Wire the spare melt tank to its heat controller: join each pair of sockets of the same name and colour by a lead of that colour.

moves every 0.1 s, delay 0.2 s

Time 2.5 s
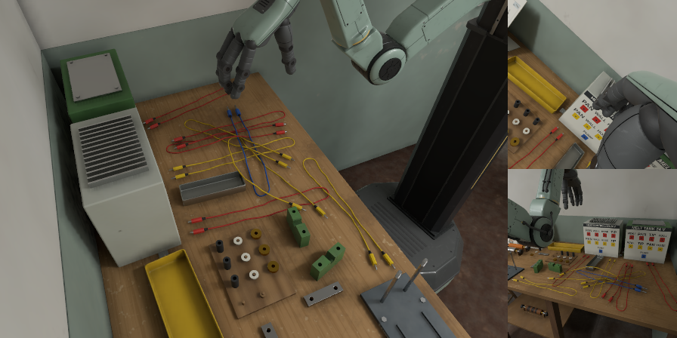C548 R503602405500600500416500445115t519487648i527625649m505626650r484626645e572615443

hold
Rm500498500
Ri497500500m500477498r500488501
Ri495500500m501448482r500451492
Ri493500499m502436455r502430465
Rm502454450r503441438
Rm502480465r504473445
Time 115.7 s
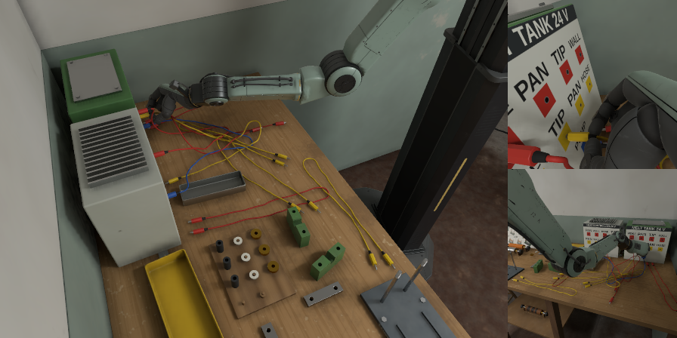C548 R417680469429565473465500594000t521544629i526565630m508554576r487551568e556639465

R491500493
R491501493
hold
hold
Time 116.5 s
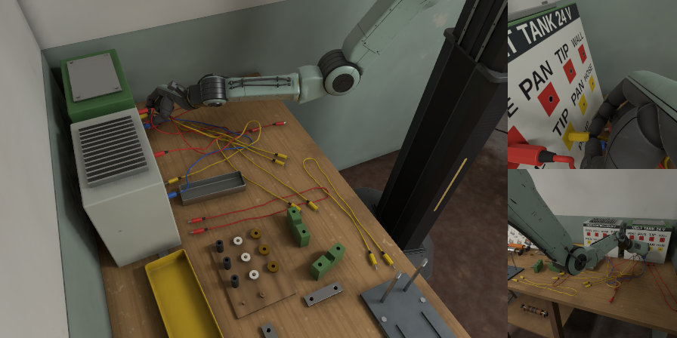C548 R416680468428564473465500593000t520544629i526565630m508554576r487551568e555639465

R500500499
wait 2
R501499500t502506497i500495498
R503497501t501501498i499502499m500499505r500499505
R506490502t501495500i498509500m500500507r500497508
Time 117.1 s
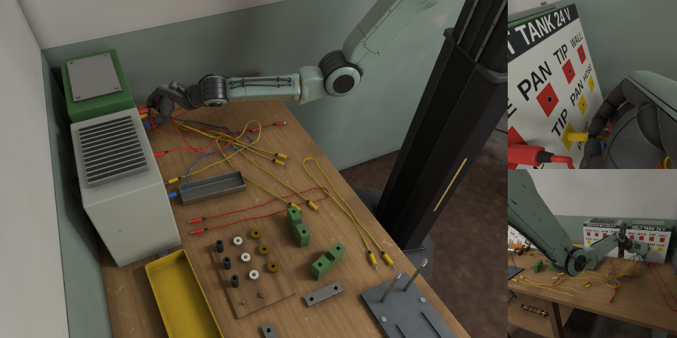C548 R416680468428564473465500594000t521543629i526565630m508554576r487551568e556639465

R511482504t501493499i499511500m500498510r500499507
R520474504m500497506r500499507
R527469501m499500506
R532469495501497499500
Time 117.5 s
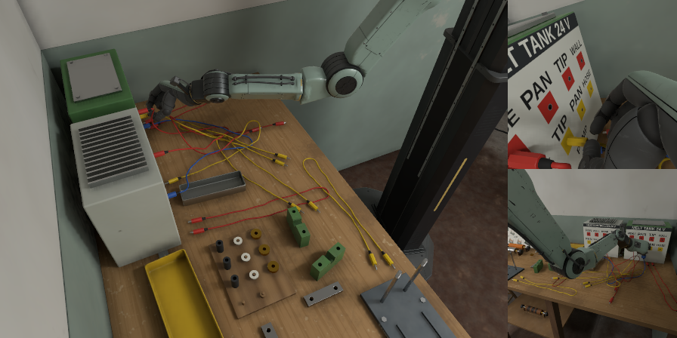C548 R419675469428564473464500593004t522540629i524573630m508553584r487549575e559641466

R534472489502494498500
R530481482503490497500
R524491476504486495500
R520497473504484495500
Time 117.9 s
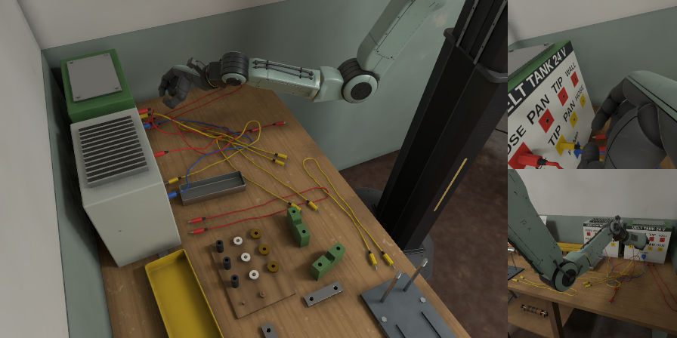C548 R433662467430566471461499592009t522536628i524576631m508552589r487549579e571646467

R517500473504483495500
R516500474504483494500
R516500474504484494500
R516500474504484495500
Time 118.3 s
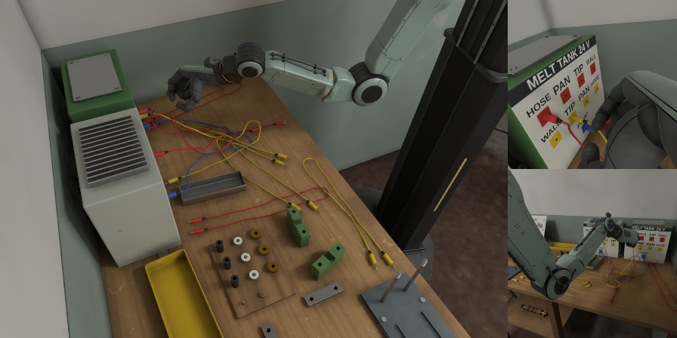C548 R443660456443572461441497581009t522536628i524576631m508552589r487549579e577649467

R516501474504484495500
R516502472505484495500
R516505472504484495500
R514511474503486496500
